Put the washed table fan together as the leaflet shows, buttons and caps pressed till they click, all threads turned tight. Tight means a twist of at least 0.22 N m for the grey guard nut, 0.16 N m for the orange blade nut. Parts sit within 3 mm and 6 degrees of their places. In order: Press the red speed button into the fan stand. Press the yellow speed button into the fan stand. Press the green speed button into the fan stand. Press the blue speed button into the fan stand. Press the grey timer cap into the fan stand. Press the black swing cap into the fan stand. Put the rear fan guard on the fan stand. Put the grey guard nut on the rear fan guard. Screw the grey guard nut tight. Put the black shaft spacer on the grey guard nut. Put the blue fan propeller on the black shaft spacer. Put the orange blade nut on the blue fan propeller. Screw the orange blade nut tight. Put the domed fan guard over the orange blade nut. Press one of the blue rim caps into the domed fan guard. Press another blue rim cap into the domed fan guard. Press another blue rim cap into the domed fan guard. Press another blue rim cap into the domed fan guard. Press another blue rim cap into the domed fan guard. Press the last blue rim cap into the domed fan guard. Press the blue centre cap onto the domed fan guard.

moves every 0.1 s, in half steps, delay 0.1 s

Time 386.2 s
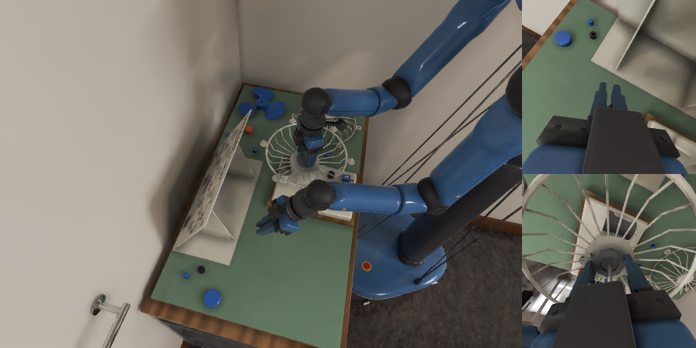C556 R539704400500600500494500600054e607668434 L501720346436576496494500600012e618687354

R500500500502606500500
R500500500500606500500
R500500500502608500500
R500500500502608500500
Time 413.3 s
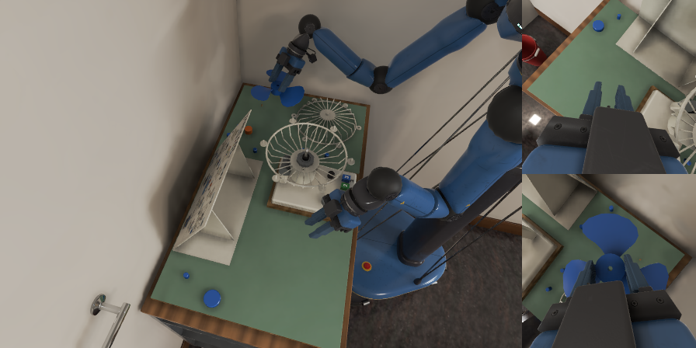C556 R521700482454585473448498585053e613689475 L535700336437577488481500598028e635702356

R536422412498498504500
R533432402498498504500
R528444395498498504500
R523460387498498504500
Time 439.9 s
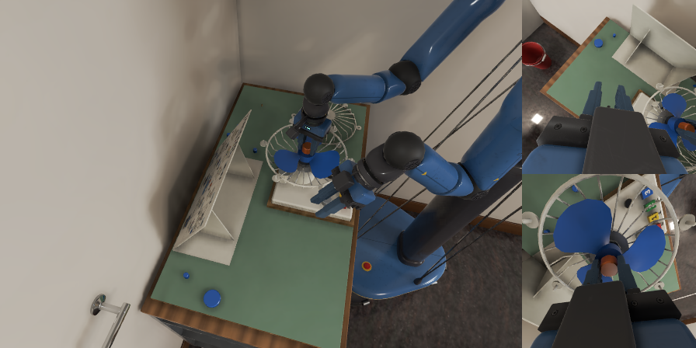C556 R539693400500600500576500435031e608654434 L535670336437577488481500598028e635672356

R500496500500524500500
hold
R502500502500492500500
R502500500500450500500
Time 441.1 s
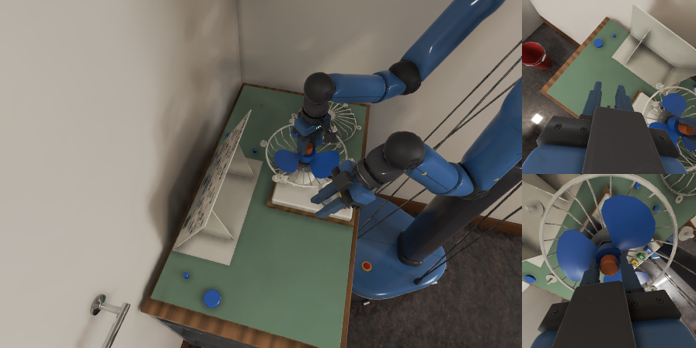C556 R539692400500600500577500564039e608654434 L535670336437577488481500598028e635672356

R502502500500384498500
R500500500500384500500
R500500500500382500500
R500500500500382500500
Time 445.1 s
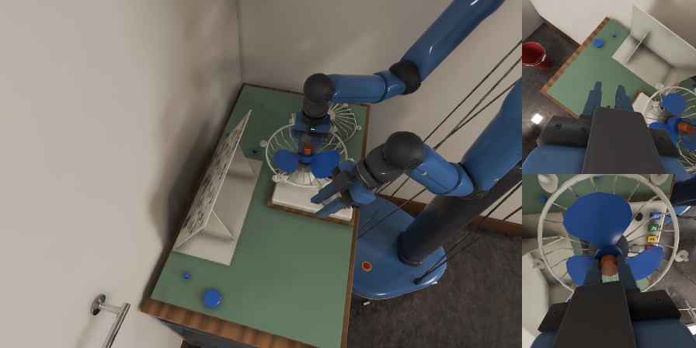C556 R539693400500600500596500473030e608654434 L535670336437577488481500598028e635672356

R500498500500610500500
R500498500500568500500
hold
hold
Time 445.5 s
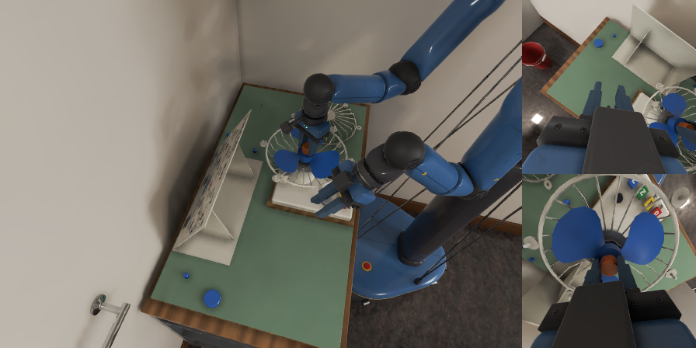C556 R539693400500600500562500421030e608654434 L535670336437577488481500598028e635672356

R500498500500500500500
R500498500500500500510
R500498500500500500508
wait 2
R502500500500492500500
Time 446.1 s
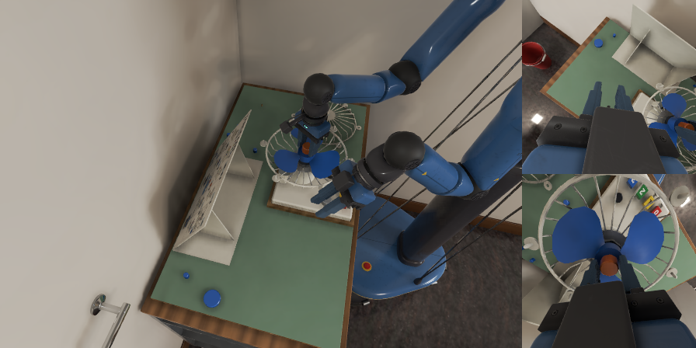C556 R539693400500600500561500421041e608654434 L535670336437577488481500598028e635672356

R502500500500450500500
R502498502500406500500
R500498502500388500500
R500498500500384500500
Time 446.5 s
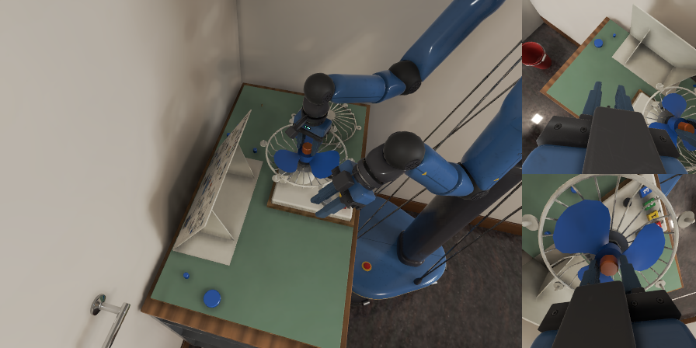C556 R539693400500600500591500459038e608654434 L535670336437577488481500598028e635672356

R500498500500384500500
R500498500500384500500
R500500500500384500500
R500502500500384500500
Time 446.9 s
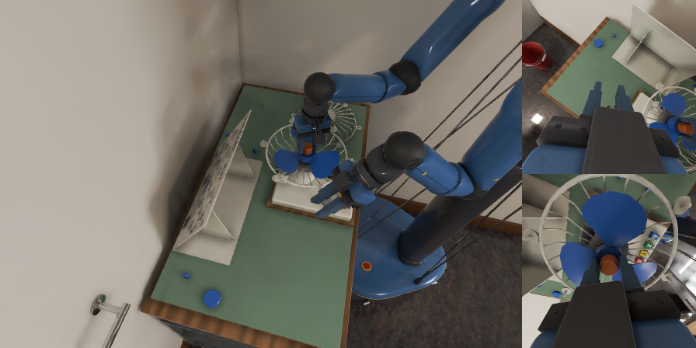C556 R539692400500600500594500534038e608654434 L535670336437577488481500598028e635672356

R502502500500382500500
R502502500500382500500
R500500500502384500500
R500500500502384500500
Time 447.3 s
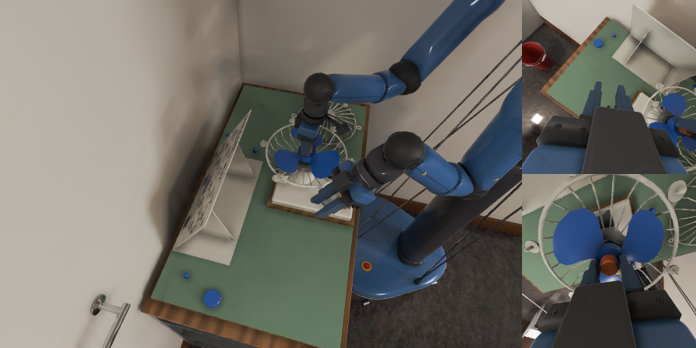C556 R539693400500600500521500598038e608654434 L535670336437577488481500598028e635672356

R500500500500384500500
R500500500500384500500
R500498500500384500500
R500498500500382500500
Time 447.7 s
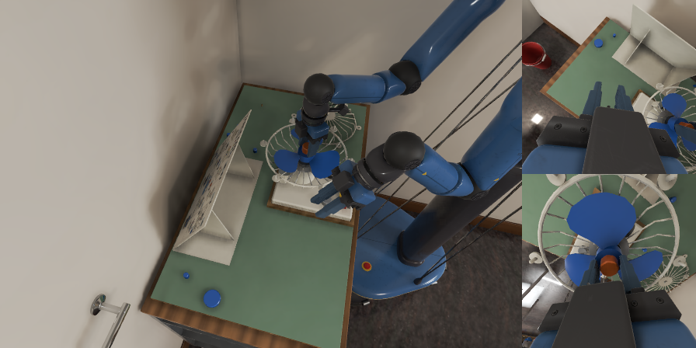C556 R539693400500600500446500584038e608654434 L535670336437577488481500598028e635672356

R500500500500382500500
R500500500500384500500
R502500500500384500500
R502498500500384500500
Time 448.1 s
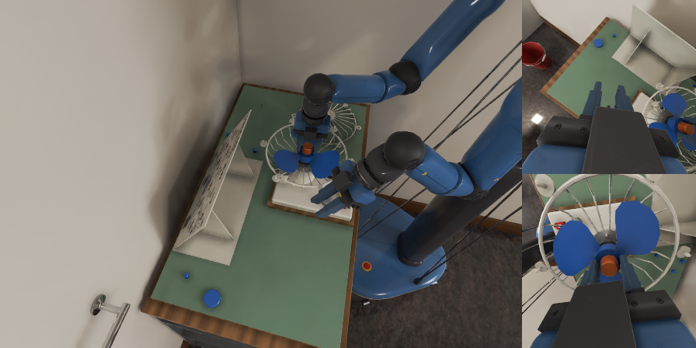C556 R539693400500600500401500511038e608654434 L535670336437577488481500598028e635672356

R500500500500384500500
R500500500500392500461
R500500502500432500500
hold
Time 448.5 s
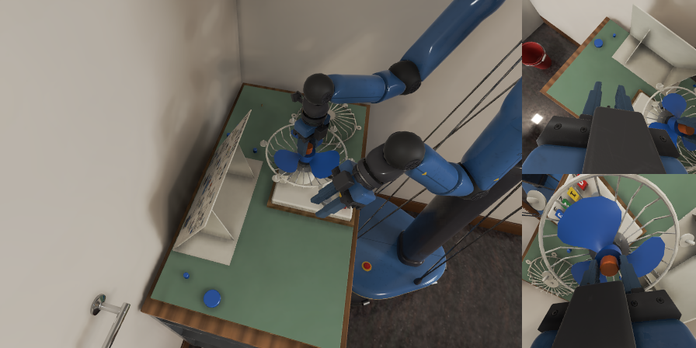C556 R539693400500600500427500431038e608654434 L535670336437577488481500598028e635672356

hold
R500498500500500500500
hold
R502498500500508500500
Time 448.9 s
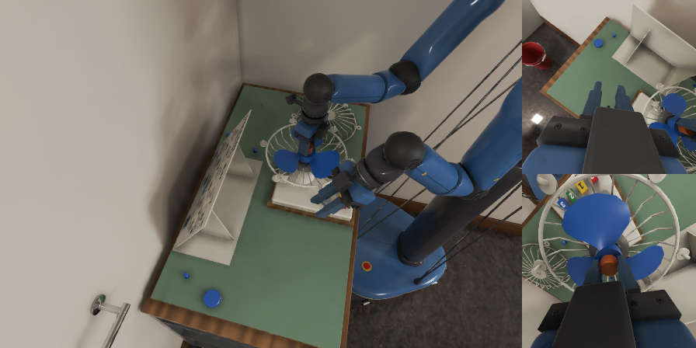C556 R539693400500600500435500424031e608654434 L535670336437577488481500598028e635672356

R502498500500550500500
R502498500500594500500
R502498500500612500500
R500498500500616500500
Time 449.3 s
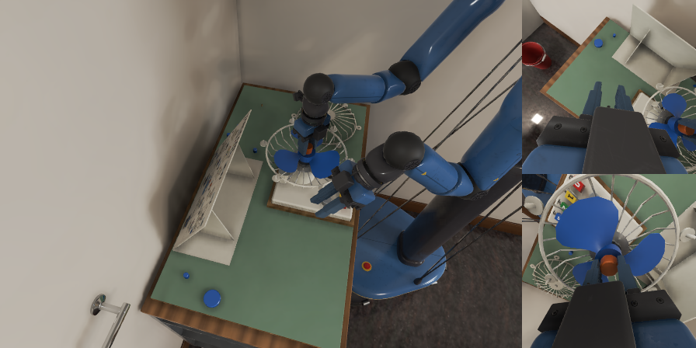C556 R539693400500600500412500453031e608654434 L535670336437577488481500598028e635672356

R500498500500616500500
R500498500500616500500
R500498500500618500500
R500498500500618500500
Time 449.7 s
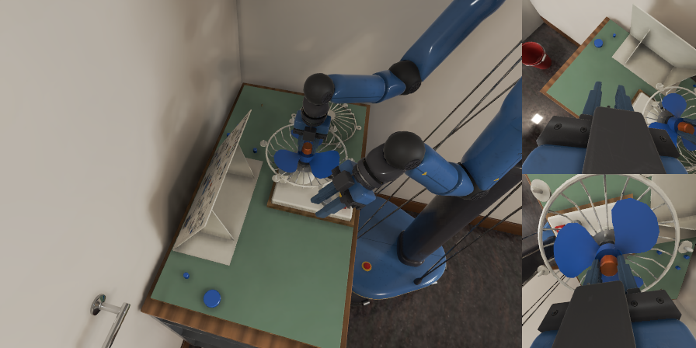C556 R539693400500600500408500539031e608654434 L535670336437577488481500598028e635672356

R500498500500616500500
R500498500500616500500
R500498500500618500500
R500498500500616500500
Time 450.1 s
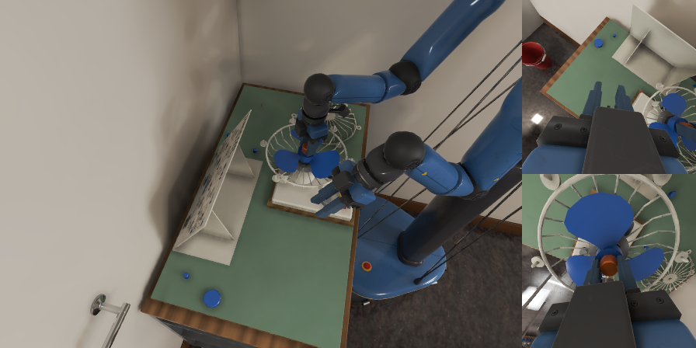C556 R539693400500600500484500599031e608654434 L535670336437577488481500598028e635672356

R500498500500616500500
R500498500500616500500
R500498500500618500500
R500498500500618500500
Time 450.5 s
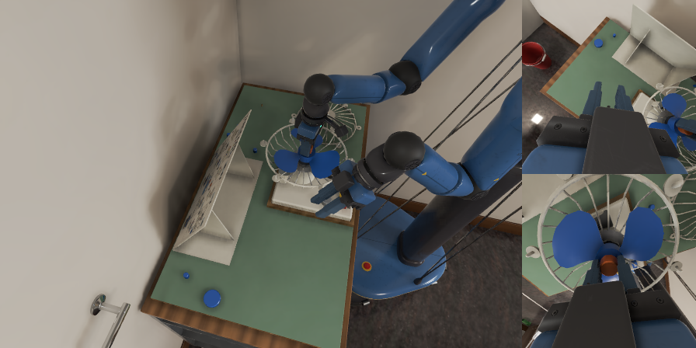C556 R539693400500600500557500582031e608654434 L535670336437577488481500598028e635672356

R500498500500616500500
R500498500500616500500
R500498500500618500500
R500498502500616500500
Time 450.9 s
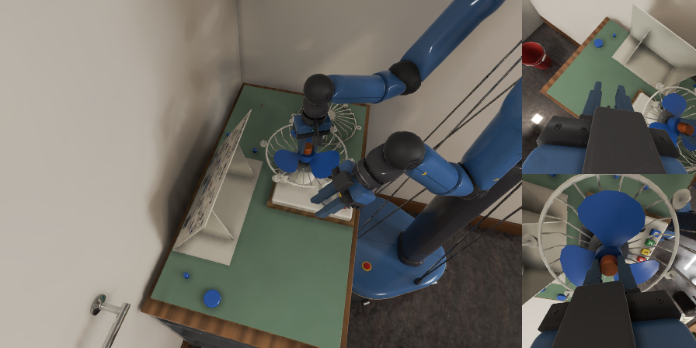C556 R539693400500600500600500506031e608654434 L535670336437577488481500598028e635672356

R500498502500616500500
R500498500500608500510
R500498500500568500508
R502498500500524500500
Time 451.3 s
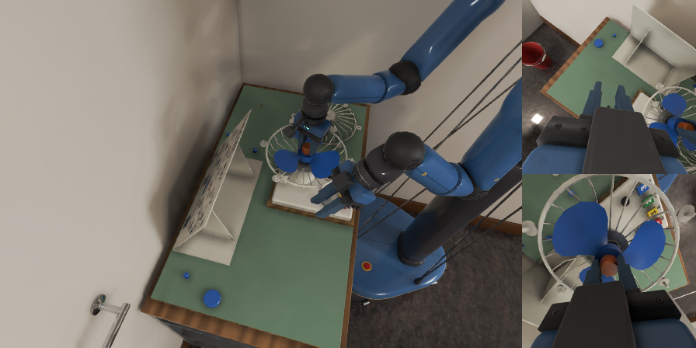C556 R539693400500600500565500424031e608654434 L535670336437577488481500598028e635672356

hold
R500500500500492500500
R500500500500450500500
R500498500500406500500
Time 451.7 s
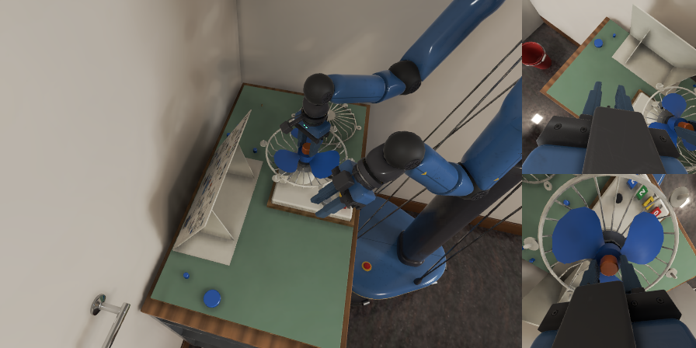C556 R539693400500600500567500426039e608654434 L535670336437577488481500598028e635672356

R502498500500386500500
R500498500500384500500
R500498502500384500500
R500498502500382500500
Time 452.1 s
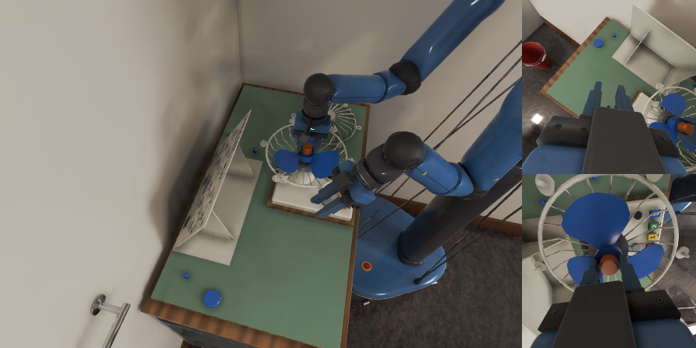C556 R539693400500600500600500490039e608654434 L535670336437577488481500598028e635672356

R502500500500382500500
R500502500500384500500
R500502500500384500500
R500502500500384500500
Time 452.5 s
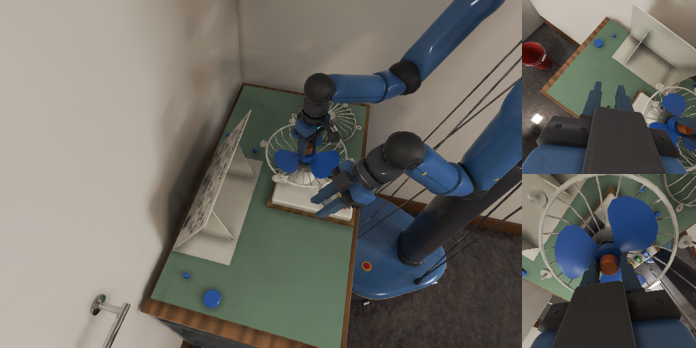C556 R539693400500600500561500579039e608654434 L535670336437577488481500598028e635672356

R500502500500384500500
R502500500500384500500
R502498500500384500500
R500500500502382500500
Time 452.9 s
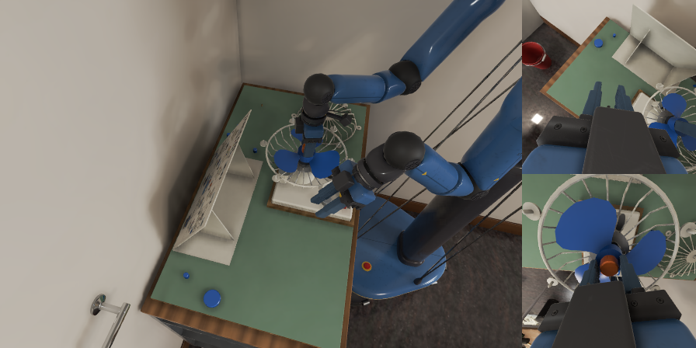C556 R539693400500600500477500597039e609654434 L535670336437577488481500598028e635672356

R500500500502382500500
R500498500500384500500
R500498500500384500500
R500500500500384500500
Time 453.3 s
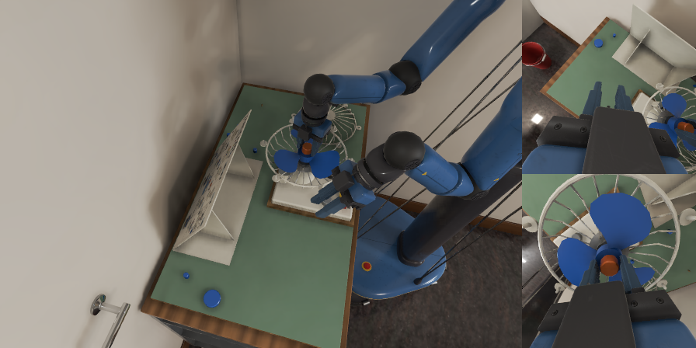C556 R539693400500600500415500553039e608654434 L535670336437577488481500598028e635672356

R500500500500384500500
R500500500500384500500
R500500500500384500500
R500498500500392500461
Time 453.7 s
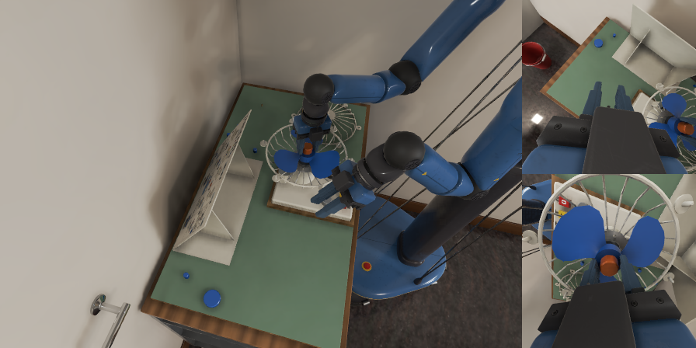C556 R539693400500600500406500467039e608654434 L535670336437577488481500598028e635672356

R500498500500432500500
R500500500500476500500
hold
R500500500
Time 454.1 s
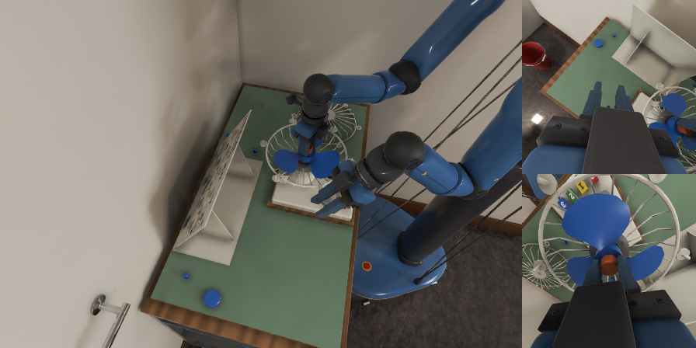C556 R539693400500600500435500424031e608654434 L535670336437577488481500598028e635672356

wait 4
R500502500
hold
hold
R500502500500550500500
R500502500500598500500
R500502500500614500500
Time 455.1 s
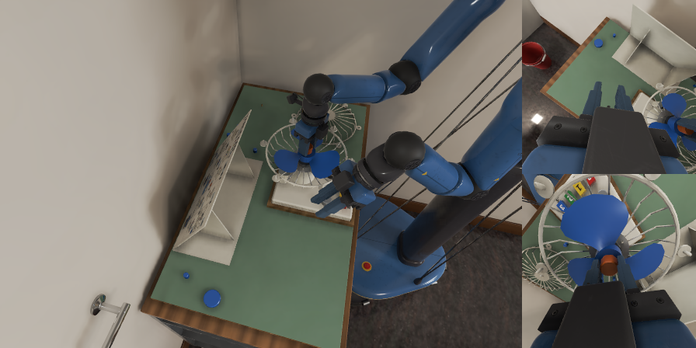C556 R539693400500600500418500443030e608654434 L535670336437577488481500598028e635672356

R500502500500616500500
R500502500500616500500 L500500500
R500502500500616500500
R500502500500618500500
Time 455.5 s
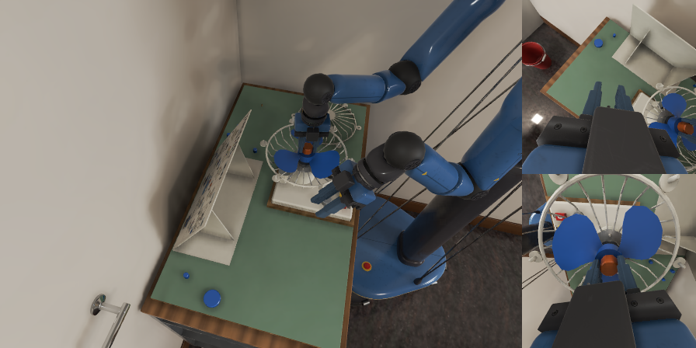C556 R539693400500600500401500516030e608654434 L535670336437577488481500598028e635672356

R500502500500616500500
R500502500500616500500
R500502500500616500500
R500502500500616500500
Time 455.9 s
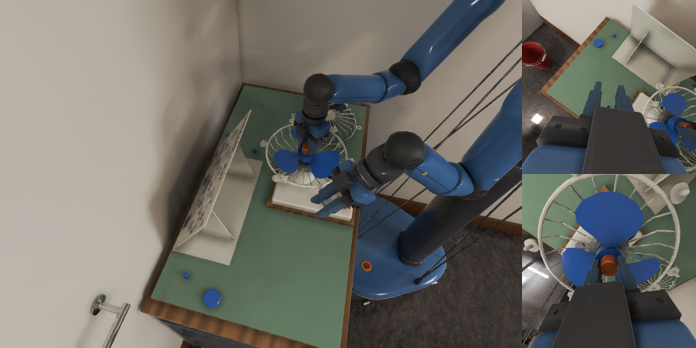C556 R539693400500600500450500587030e608654434 L535670336437577488481500598028e635672356

R500502500500616500500
R500502500500614500500
R500502500500614500500
R500502500500616500500
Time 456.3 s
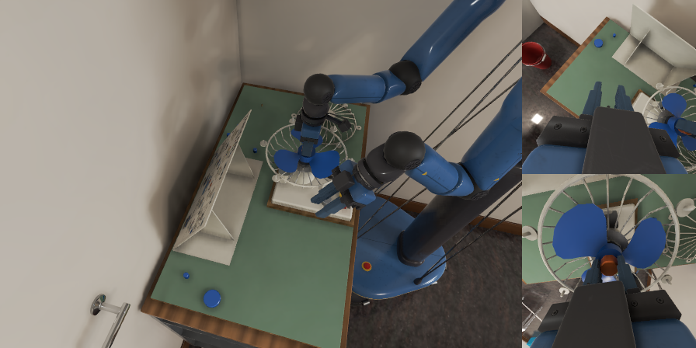C556 R539693400500600500545500589030e608654434 L535670336437577488481500598028e635672356

R500502500500616500500
R500502500500616500500
R500502500500614500500
R500502500500604500500
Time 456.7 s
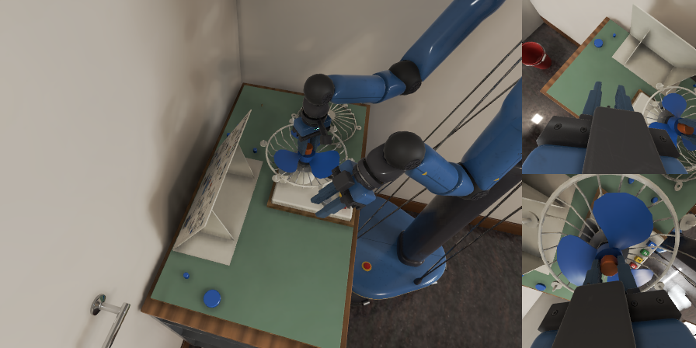C556 R539693400500600500598500522030e608654434 L535670336437577488481500598028e635672356

R500502500500594500500
R500502500500588500500
R500502500500586500500
R500502502500582500500
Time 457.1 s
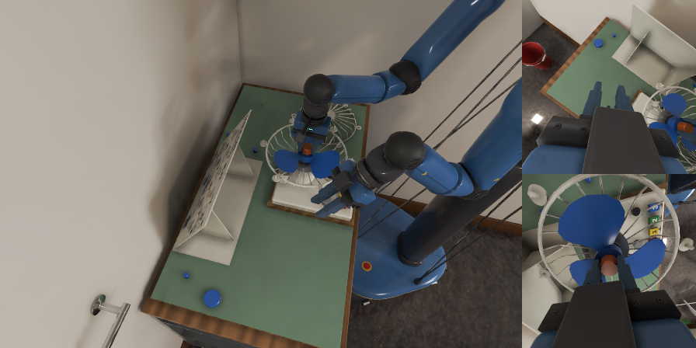C556 R539693400500600500592500461031e608654434 L535670336437577488481500598028e635672356

R502502502500574500500
R502500502500544500500
R502500502500518500500
hold
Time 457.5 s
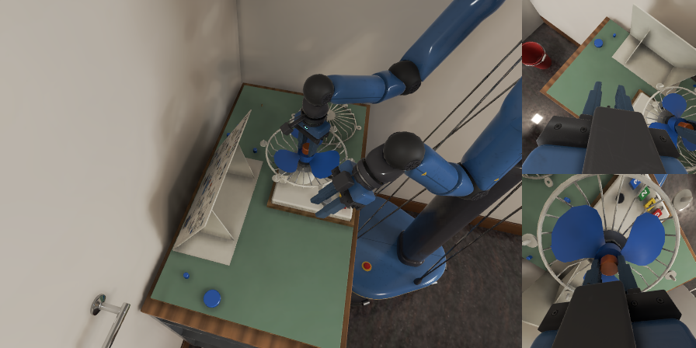C556 R539693400500600500563500422031e608654434 L535670336437577488481500598028e635672356

hold
R502500500500504500510
R502500502500504500508
hold
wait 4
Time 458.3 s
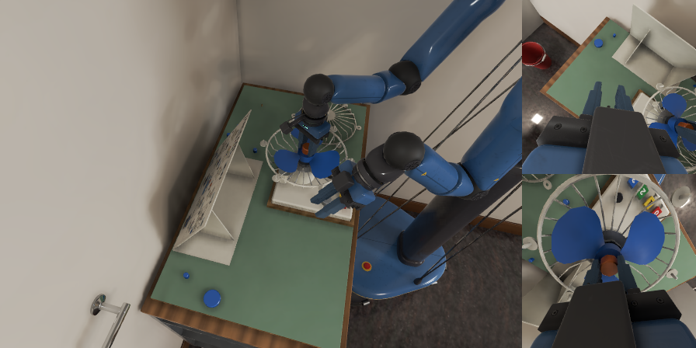C556 R539693400500600500562500422031e609654434 L535670336437577488481500598028e635672356

hold
hold
R500500500
hold
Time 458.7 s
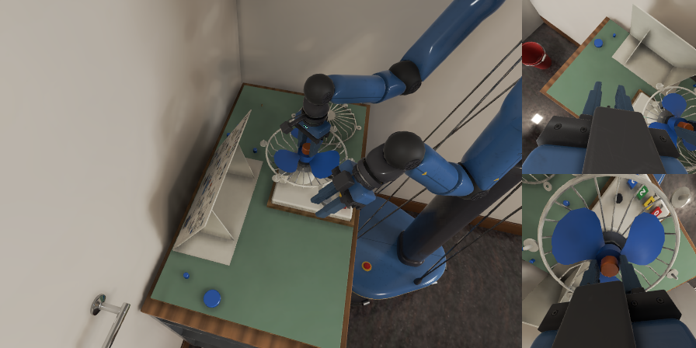C556 R539694400500600500561500421039e609655434 L535670336437577488481500598028e635672356

hold
hold
R500472500499498506500
R500450504495492513489
R506456526494466517500
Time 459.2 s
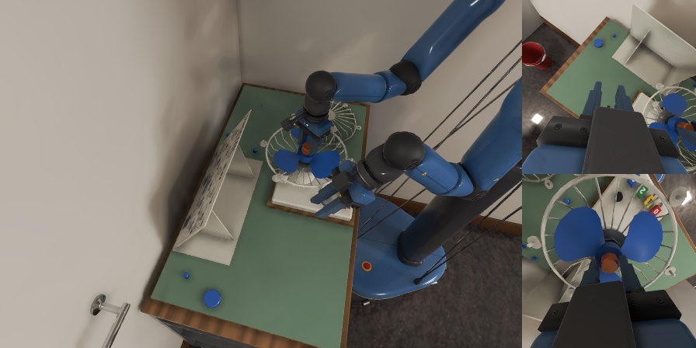C556 R539690400497600499562501422039e609655434 L535670336437577488481500598028e635672356

R515474555498436520500
R526498586508418517500
R535520609519410512500
R537530615527406507500
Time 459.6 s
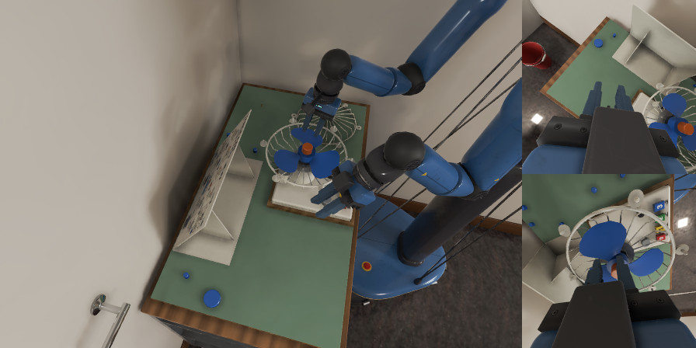C556 R544687418484599497594514470028e621664444 L535670336437577488481500598028e635672356

R537532611533406505500
R537526597538404502500
R536522583540400500500
R535524575536398499500
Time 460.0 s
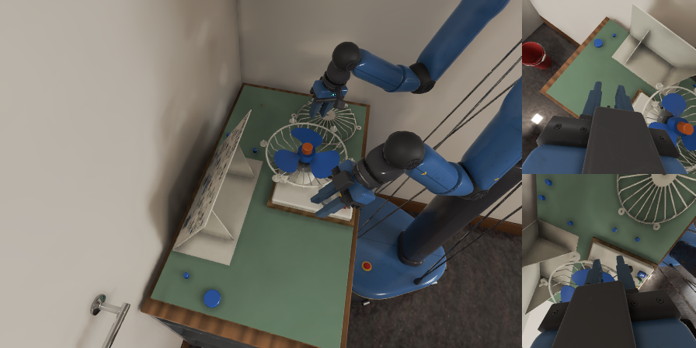C556 R551692437480598508592516536028e631668451 L535670336437577488481500598028e635672356

R537528571532400497500
R537546575524410500500
R538566583516422502500
R538576587510438503500
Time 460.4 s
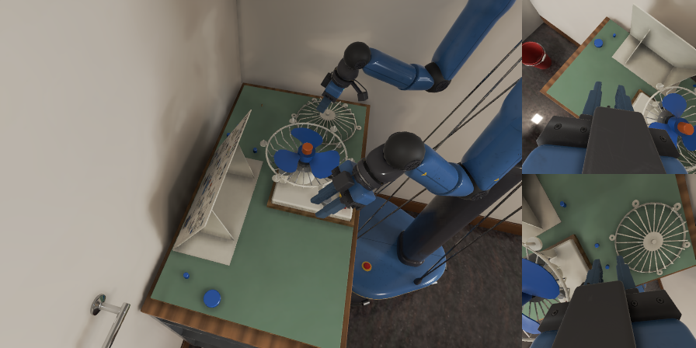C556 R560703456472595510538502592028e652672457 L535670336437577488481500598028e635672356

R538576587505452506500
R536576585503464506500
R536572583502470504500
R529556568500478502500
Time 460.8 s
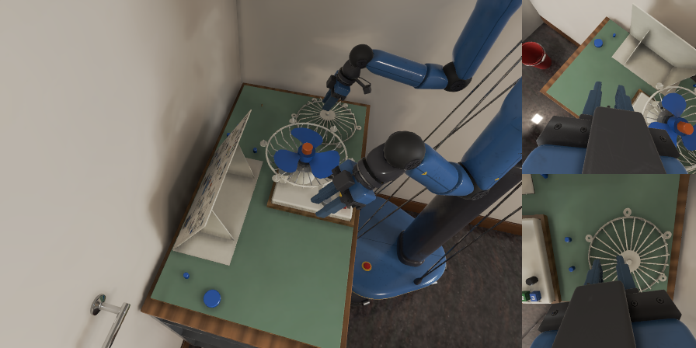C556 R568720475467594502508500600028e665672456 L535670336437577488481500598028e635672356

R521538550500488502500
R511522527502494502500
R505508510
hold
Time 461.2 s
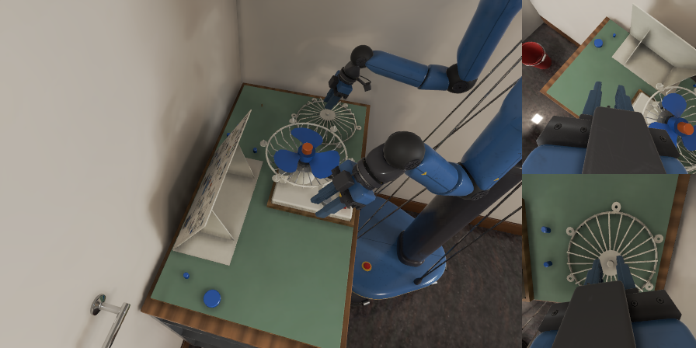C556 R571725482465594500502500600028e667672455 L535670336437577488481500598028e635672356

hold
R500514498
R502532496
R502544498
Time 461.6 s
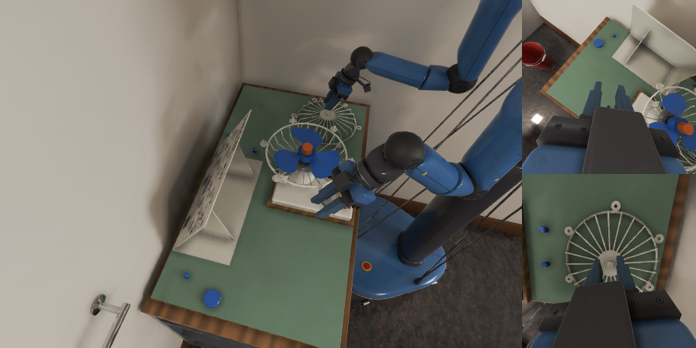C556 R571727482466594501502500600028e667672455 L535670336437577488481500598028e635672356

R500544500
R500532500
R500520500500500500472
hold
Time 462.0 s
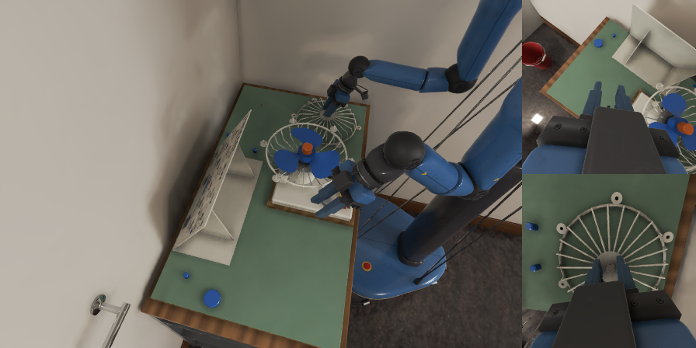C556 R571736482466594501502500600028e666672455 L535670336437577488481500598028e635672356

hold
hold
R502500500
hold
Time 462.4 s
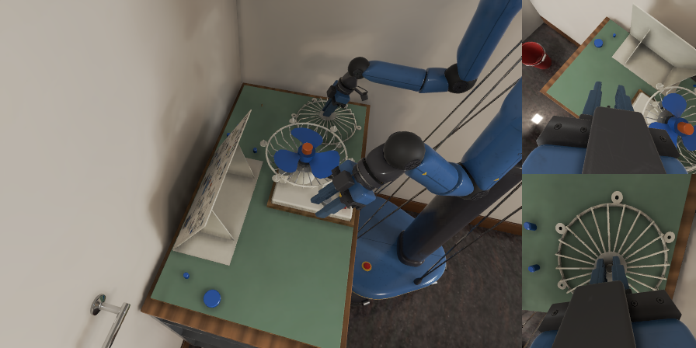C556 R571736482466594501502500600015e666672455 L535670336437577488481500598028e635672356

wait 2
R500480500
R500456500
R496428500500500502500
R492410497500500504500
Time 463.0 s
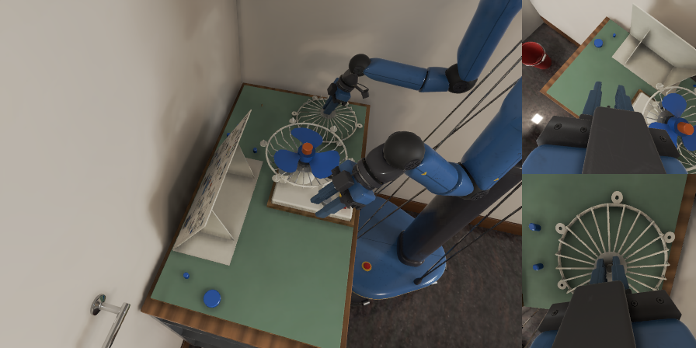C556 R571732482466594501502500600015e667672455 L535670336437577488481500598028e635672356

R483402494501500506500
R471404489503500508500
R462406484503500506500
R460408480501500506500
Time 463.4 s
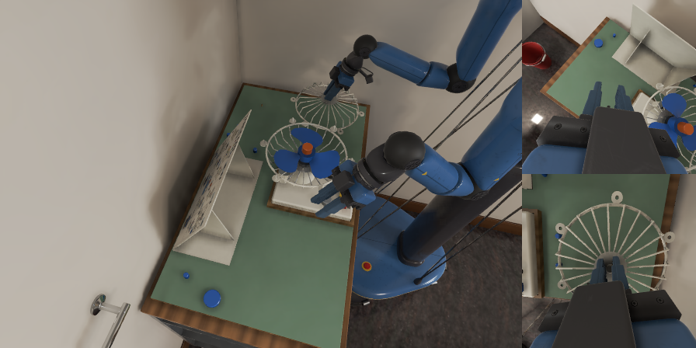C556 R568711480462592502502499600015e665672456 L535670336437577488481500598028e635672356

R457410474499500506500
R457412468498500504500
R458416460500500504500
R459420450498498504500
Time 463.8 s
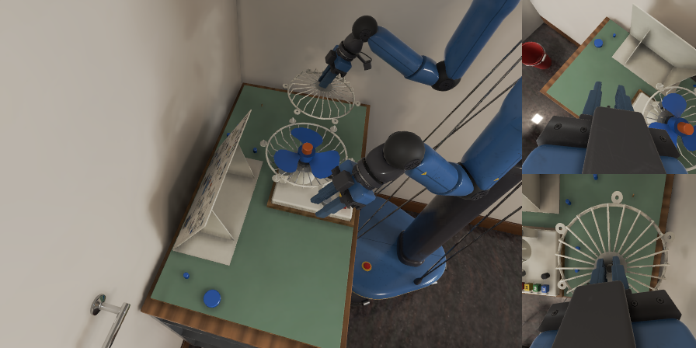C556 R559691475458591502503499600015e654672459 L535670336437577488481500598028e635672356

R462432437
R463444425498500502500
R466458417498500500500
R471470408496500498500
